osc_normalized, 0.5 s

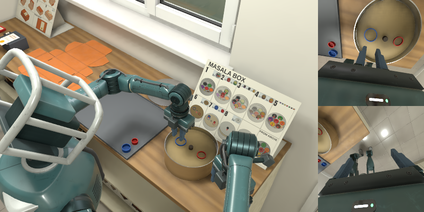R 442 -238 289, 0 0 -100, 0 -100 0, 110. L 493 122 137, 1 0 -100, 37 -93 1, 26. Base. Camera 86 -553 1035, 31 65 -69, 90 -43 0

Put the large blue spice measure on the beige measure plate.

[0.000, 0.000, 0.000, 0.000, 0.000, 0.000, -1.00, -0.581, 0.412, -0.160, -0.008, 0.003, 0.000, 0.53, 0.000, 0.000, 0.000]
